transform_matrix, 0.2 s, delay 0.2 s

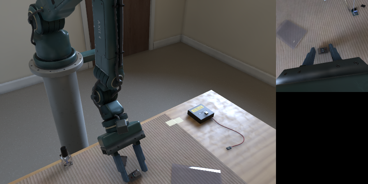R 430 37 21, 64 0 -77, 0 -100 0, 46. Camera 741 -166 540, -67 46 -58, 56 83 1
matrix: 0.765 0.000 0.644 0.430 0.002 -1.000 -0.002 0.037 0.644 0.003 -0.765 0.021; gripper: 0.046

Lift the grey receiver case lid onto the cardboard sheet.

matrix: 0.769 0.000 0.639 0.420 -0.001 -1.000 0.002 0.037 0.639 -0.002 -0.769 0.088; gripper: 0.077
